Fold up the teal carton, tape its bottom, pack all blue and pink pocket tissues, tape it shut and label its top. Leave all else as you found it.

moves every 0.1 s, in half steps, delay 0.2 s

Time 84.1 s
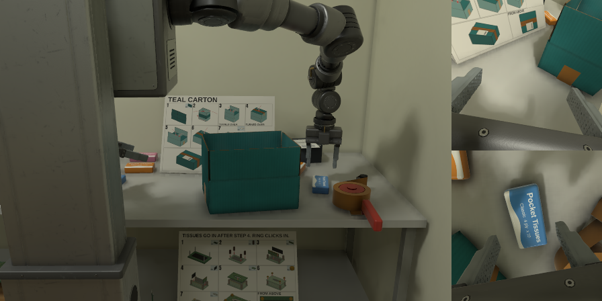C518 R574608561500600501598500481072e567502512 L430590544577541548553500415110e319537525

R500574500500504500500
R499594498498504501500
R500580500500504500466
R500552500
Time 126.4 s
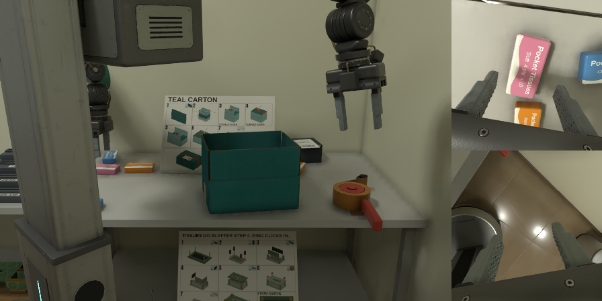C518 R568551459515598488577481440063e583453422 L382608603500600500513500599072e352484597

hold
L502538499
L500574500
L500592500
L500580500500500500466
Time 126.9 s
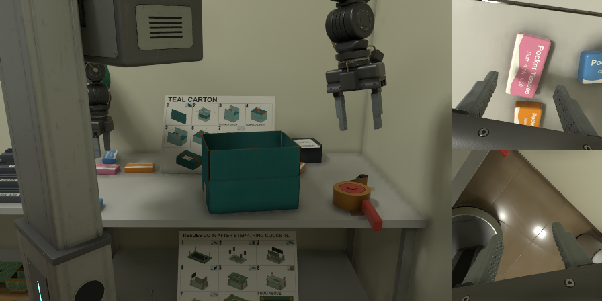C518 R568551459515598489577481440063e583453422 L382610603500600500513500599072e353485597

L500548500
L499518498
hold
L499498498
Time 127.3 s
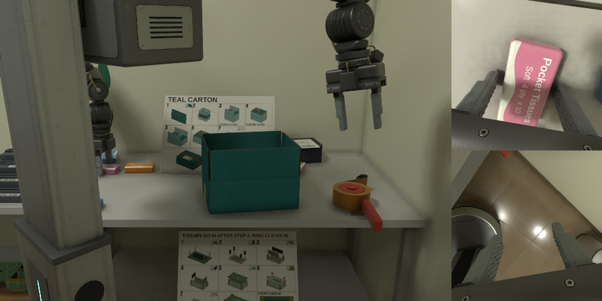C518 R568551459515598488577481440063e583453422 L383626603500600499513501599072e362497598

hold
hold
hold
L500492500500502500500
